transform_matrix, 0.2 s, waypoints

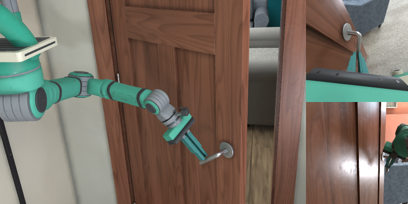R 379 -486 898, 6 -58 -81, -85 40 -34, 8. Camera -746 -677 1602, 88 29 -38, 28 -96 -8
matrix: -0.519 -0.853 0.058 0.379 -0.715 0.395 -0.577 -0.486 0.469 -0.341 -0.815 0.898; gripper: 0.008

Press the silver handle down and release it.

matrix: -0.528 -0.847 0.063 0.372 -0.715 0.403 -0.572 -0.494 0.458 -0.347 -0.818 0.886; gripper: 0.010
